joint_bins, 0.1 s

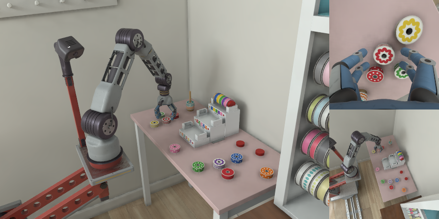R joints -29 34 110 0 36 -106, 758 252 43, 0 0 -100, -70 71 0, 75, tips 19 -46 146, 18 45 146, -18 46 146, -18 -45 146. Torso joints 366. Base. Camera 84 -1174 856, 38 81 -44, 89 -45 -6

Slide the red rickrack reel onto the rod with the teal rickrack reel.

128 130 129 128 125 128 134 128 131 128 128 125 128 128 125 128 128 131 128 128 128 128 128
